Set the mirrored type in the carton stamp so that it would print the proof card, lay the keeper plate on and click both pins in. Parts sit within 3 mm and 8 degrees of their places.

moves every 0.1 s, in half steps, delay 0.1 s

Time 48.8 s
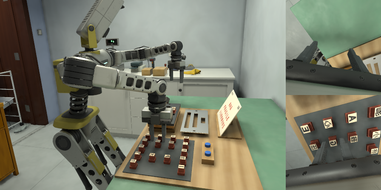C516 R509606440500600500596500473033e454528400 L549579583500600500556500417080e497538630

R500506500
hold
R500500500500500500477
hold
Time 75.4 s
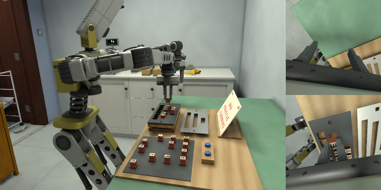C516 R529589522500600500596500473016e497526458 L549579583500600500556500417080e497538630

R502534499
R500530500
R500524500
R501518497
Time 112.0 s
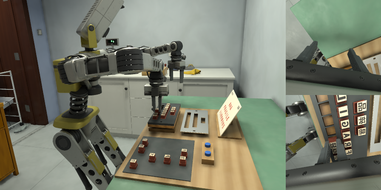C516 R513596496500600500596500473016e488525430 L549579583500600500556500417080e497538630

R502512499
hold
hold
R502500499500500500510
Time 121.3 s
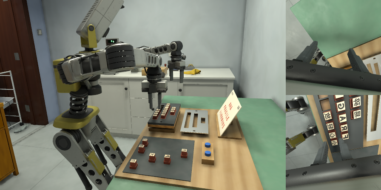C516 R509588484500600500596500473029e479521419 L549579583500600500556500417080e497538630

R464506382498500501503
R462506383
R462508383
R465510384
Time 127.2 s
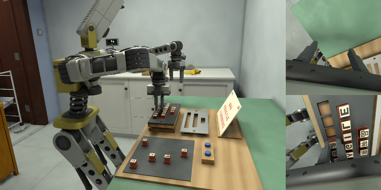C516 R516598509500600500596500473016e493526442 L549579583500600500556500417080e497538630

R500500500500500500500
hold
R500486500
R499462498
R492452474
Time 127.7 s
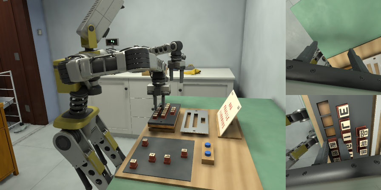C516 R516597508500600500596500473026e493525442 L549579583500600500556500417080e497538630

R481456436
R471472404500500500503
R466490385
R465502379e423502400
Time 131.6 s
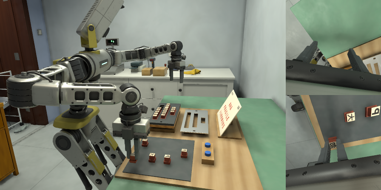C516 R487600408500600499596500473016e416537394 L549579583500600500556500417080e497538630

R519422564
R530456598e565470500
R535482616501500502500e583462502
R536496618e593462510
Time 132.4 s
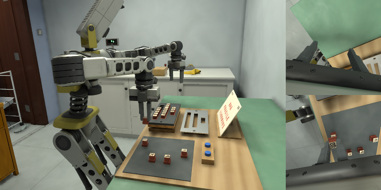C516 R499585451499600499596500473016e447525398 L549579583500600500556500417080e497538630

R536502622e608478565
R536502622e605484577
R538502621e596488585
R538502621e586494592
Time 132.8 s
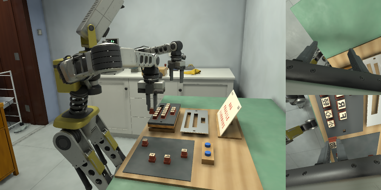C516 R507586478499600499596500473016e471520413 L549579583500600500556500417080e497538630

R535502621e576496598
R536502618e564496602
R531504604e550506592
R526508586e536510579
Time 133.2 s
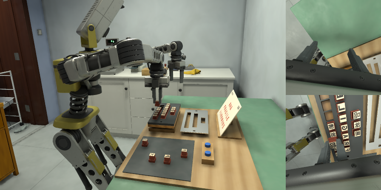C516 R514586504499600499596500473016e488518435 L549579583500600500556500417080e497538630

R520514559
R511518534
R506512513
R502504503
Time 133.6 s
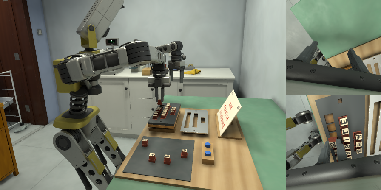C516 R518589515500600500596500473016e494521448 L549579583500600500556500417080e497538630

hold
hold
R502514499
R502528499
R502532499
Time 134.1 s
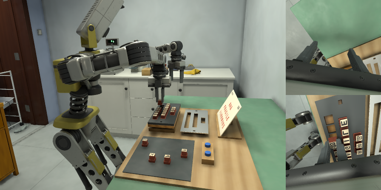C516 R518590515500600500596500473016e494522448 L549579583500600500556500417080e497538630

R499528498
R500522500
R502518499
R502510499
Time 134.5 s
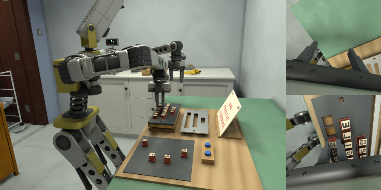C516 R518597515500600500596500473016e495525449 L549579583500600500556500417080e497538630

hold
hold
R502500499500500500510
hold
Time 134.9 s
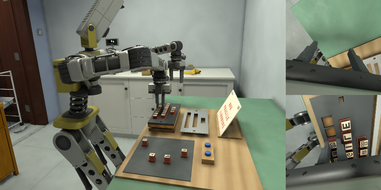C516 R518598515500600500596500473016e495526449 L549579583500600500556500417080e497538630

hold
hold
R500488500
R499468498
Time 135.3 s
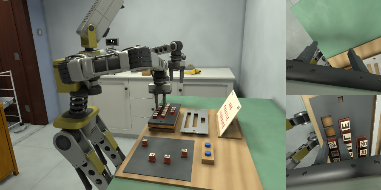C516 R518598515500600500596500473026e495526449 L549579583500600500556500417080e497538630

R503454479
R508454444
R512468415
R514488395
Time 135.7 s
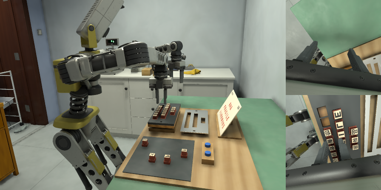C516 R519589507500600500596500473026e493521443 L549579583500600500556500417080e497538630

R515500386500500500503
R516504383e450500422
R516506383
R517504385
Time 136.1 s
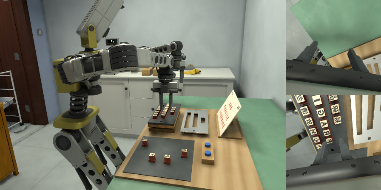C516 R523588481500600500596500473029e483521425 L549579583500600500556500417080e497538630

R517506385
R516506383
R516504383498500501503
R516504383
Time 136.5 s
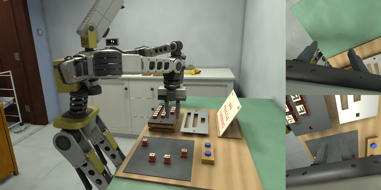C516 R527589456500600500596500473029e472524412 L549579583500600500556500417080e497538630

R515506386e461508471
R515510389499500498500e468504478
R514520402
R511536423
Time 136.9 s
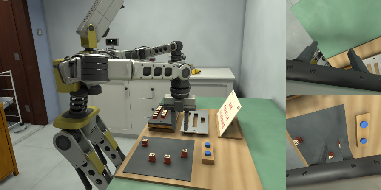C516 R530591431500600500596500473032e464526406 L549579583500600500556500417080e497538630

R509540448
R505532472
R502522489
hold
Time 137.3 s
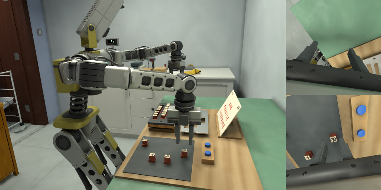C516 R531599421500600500596500473032e462530404 L549579583500600500556500417080e497538630

R500502500
hold
hold
R500518500
R500538500
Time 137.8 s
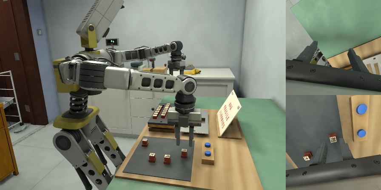C516 R532600421500600500596500473032e462531404 L549579583500600500556500417080e497538630

R500540500
R500530500
R500516500
hold
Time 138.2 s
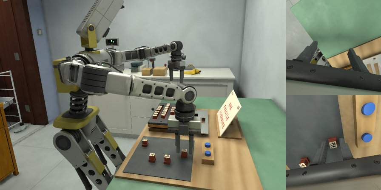C516 R531608421500600500596500473032e463534405 L549579583500600500556500417080e497538630

hold
R500500500500500500478
hold
hold
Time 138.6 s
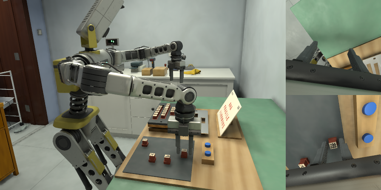C516 R531608421500600500596500473017e464534405 L549579583500600500556500417080e497538630

hold
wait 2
R500478500500500500490
R500452500
R498422508
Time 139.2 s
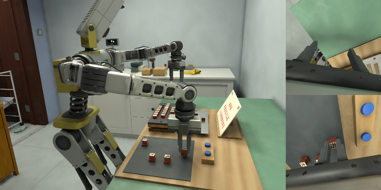C516 R532605421500600500596500473016e463533405 L549579583500600500556500417080e497538630

R497406521
R494420555e502464506
R490448589e514466514
R488476607
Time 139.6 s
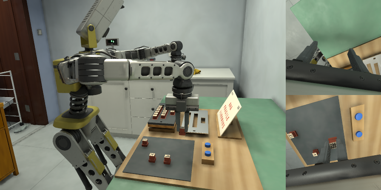C516 R530587429501600500596499473016e462527405 L549579583500600500556500417080e497538630

R488494614
R489500616
R489500616
R487502617
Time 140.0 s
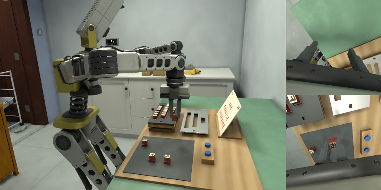C516 R528585454500600499596500473016e469523410 L549579583500600500556500417080e497538630

R487502617e548486550
R486502615
R486500615
R486500615
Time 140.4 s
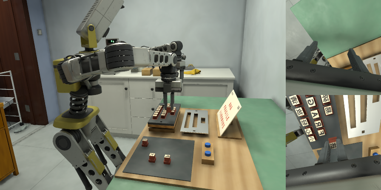C516 R524586480500600499596500473016e480520421 L549579583500600500556500417080e497538630

R488502614
R488502614
R487502610e535494585
R490504596
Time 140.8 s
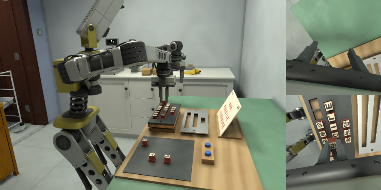C516 R521586506500600499596500473016e491520439 L549579583500600500556500417080e497538630

R494508577
R496514551
R497516528
R499510513
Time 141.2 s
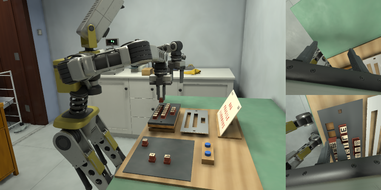C516 R520588521500600500596500473016e495520453 L549579583500600500556500417080e497538630

R499504503
hold
hold
R500514500
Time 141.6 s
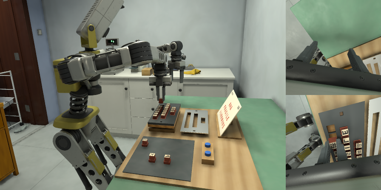C516 R520589521500600500596500473016e496521455 L549579583500600500556500417080e497538630

R500528500
R500532500
R500528500
R500524500
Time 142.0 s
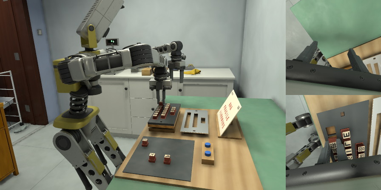C516 R520595521500600500596500473016e496524455 L549579583500600500556500417080e497538630

R503520501
hold
hold
hold
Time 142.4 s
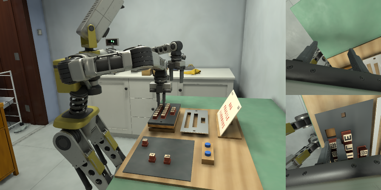C516 R520598522500600500596500473016e497526455 L549579583500600500556500417080e497538630

R502500499500500500510
hold
hold
hold
R497488499
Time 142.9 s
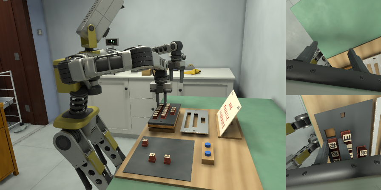C516 R520598521500600500596500473026e497526455 L549579583500600500556500417080e497538630

R499468498
R494454480
R484452448
R474468419500500500503
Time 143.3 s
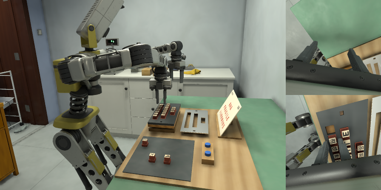C516 R519592520500600500596500473026e496523453 L549579583500600500556500417080e497538630

R471488399
R468502391e452492400
R466506388e443498401
R466506388e434502405
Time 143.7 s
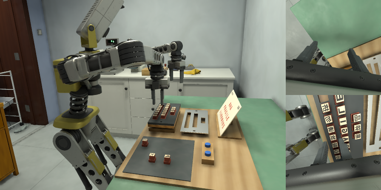C516 R513588499501600500596499473029e488519433 L549579583500600500556500417080e497538630

R466506388e425506410
R467506390498500501503e419512415
R466506388e409512422
R467506390
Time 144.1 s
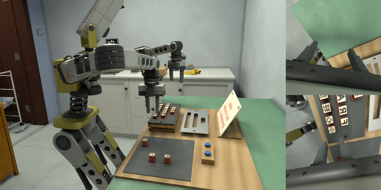C516 R506589474500600500596500473032e471521412 L549579583500600500556500417080e497538630

R466510392
R470520405
R477536426
R487540451
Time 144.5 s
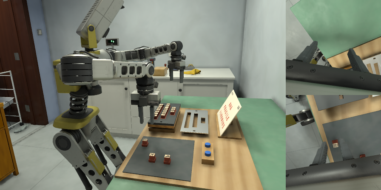C516 R499592451500600500596500473032e450526399 L549579583500600500556500417080e497539630

R493534471
R498522487
R499510496
hold
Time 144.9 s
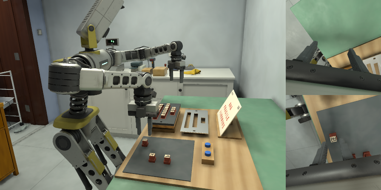C516 R497599443500600500596500473032e444530396 L549579583500600500556500417080e497539630

hold
R500518500
R500536500
R499540503e507508500
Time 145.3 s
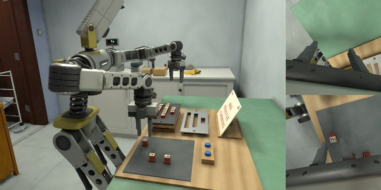C516 R497601443500600499596500473032e444531396 L549579583500600500556500417080e497539630

R501530502e508504502
R500516500e502500499
hold
hold
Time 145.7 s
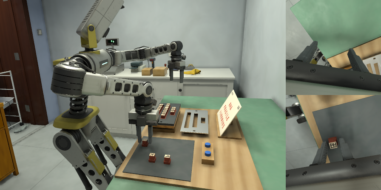C516 R497608444500600499596500473032e446532397 L549579583500600500556500417080e497538630

R500500500501500502478
hold
hold
hold
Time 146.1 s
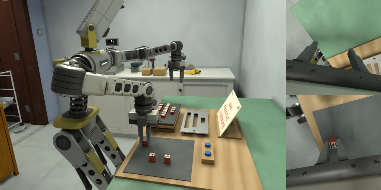C516 R497608443499600500596501473017e446532397 L549579583500600500556500417080e497538630

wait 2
R500478500499500498490
R500452500
R503424508
R505410521501500502500
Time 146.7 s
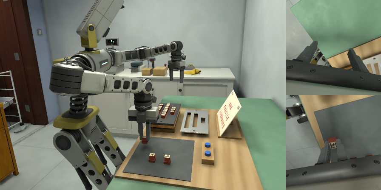C516 R497603443500600499596499473016e445531396 L549579583500600500556500417080e497538630

R516422552e541460518
R525446584e577456535
R532474601e593462549
R533494610
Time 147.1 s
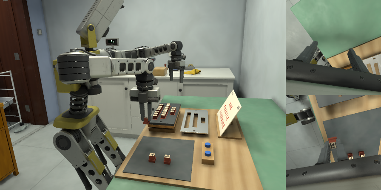C516 R500586454500600500596500473016e453523401 L549579583500600500556500417080e497538630

R534500612
R534502612
R533502610
R533502610e573490591
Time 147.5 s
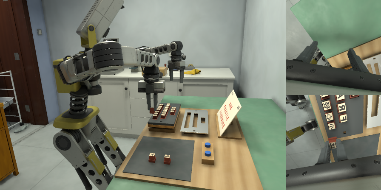C516 R507586479499600499596501473016e475518416 L549579583500600500556500417080e497538630

R534502612
R533500610
R532500609
R533502606
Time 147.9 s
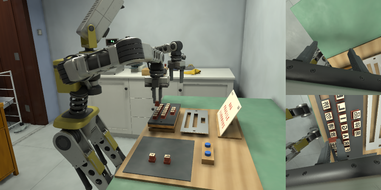C516 R514586504499600500596501473016e489517438 L549579583500600500556500417080e497538630

R528506592
R522510572
R515514548
R509516528
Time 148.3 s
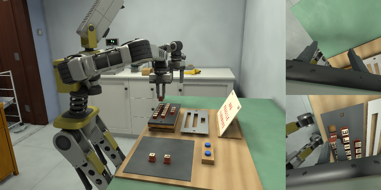C516 R520587524499600500596501473016e496520457 L549579583500600500556500417080e497538630

R505510511
hold
hold
R500500500
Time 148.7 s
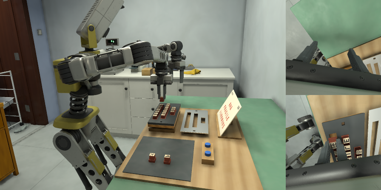C516 R521589528500600500596500473016e497522461 L549579583500600500556500417080e497538630

R500502500
R500514500
R500528500
R500532500
R500530500
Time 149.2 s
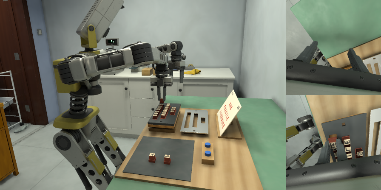C516 R521592528500600500596500473016e497523461 L549579583500600500556500417080e497538630

R502524499
R502518499
R501510497
hold
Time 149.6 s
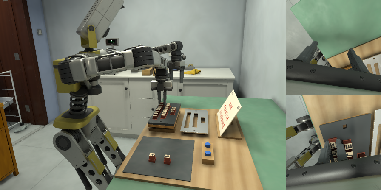C516 R522598528500600500596500473016e498526462 L549579583500600500556500417080e497538630

hold
R500502500499500498510 L509506477498490504500
R500498500 L520512448496480505500
R502478499500500500500 L531520417494468506500
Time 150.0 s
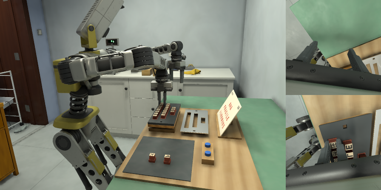C516 R521598528500600500596500473022e498526462 L550579581499600499558500419080e499539629

R503456493501500502506 L539524397491458508500
R510448469503500501500 L545526383489454509500
R521452442506500498508e485470442 L547528379488454508500
R530474415508500497500 L546528378487454506500
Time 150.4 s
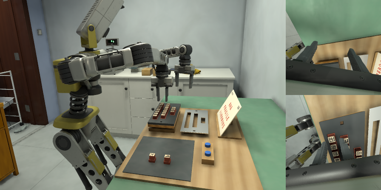C516 R523590525500600501596500473032e497523458 L558585560493599492579501439080e510542613

R537496398508500497509 L544530386489456505500
R540506391509500499500 L538544409491464504500
R539508389509500499510 L525556437493476500500
R538508392508500497500 L513552469494488499500
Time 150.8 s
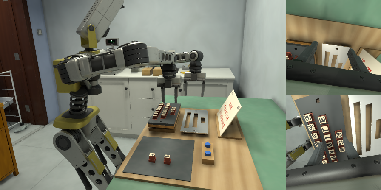C516 R531588504502600507596500473049e491522439 L568592536492598483594501467080e518546592

R538506392508500497509 L506540491
R538506392508500497500 L502522499
R540506391508500497508
R538508392508500497500
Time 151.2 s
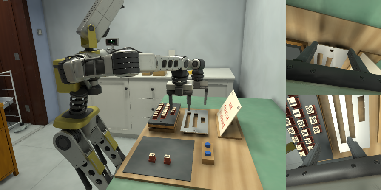C516 R539589480504599514596500473068e484527424 L569601532494598480596501472080e518550589

R536512399506500498504
R530530422506500498500
R520548451
R510546476
